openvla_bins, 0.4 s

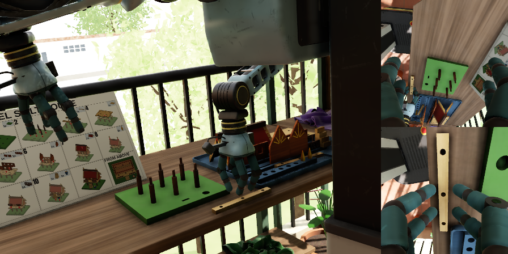R 120 143 900, 12 98 18, -53 -9 84, 21, tips 18 -19 131, 19 19 131, -19 19 131, -19 -19 131. L -273 2 737, 25 89 37, -73 -8 68, 112, tips 19 66 131, 19 -66 131, -19 -66 131, -19 66 131. Base. Camera 398, -11 -97 -23

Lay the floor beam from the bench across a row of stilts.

129 129 128 130 128 129 48 128 128 128 128 128 128 128 128 128 128 128 128 128 128 128 128 128 128 254 128 128 128 128 128 128 128 128 128 128 128 128 128 128 128
